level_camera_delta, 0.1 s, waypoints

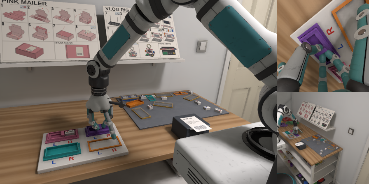R -147 407 685, -2 100 4, -92 0 -39, 11, tips 0 -14 147, 102 -33 138, 7 10 147, -8 10 147, -107 -34 135. Base. Camera 453, 1 34 94, 100 -4 0

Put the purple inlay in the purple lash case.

R499503501496500498489t500504498i500500500m498497498r501497498l500500500 B500500500
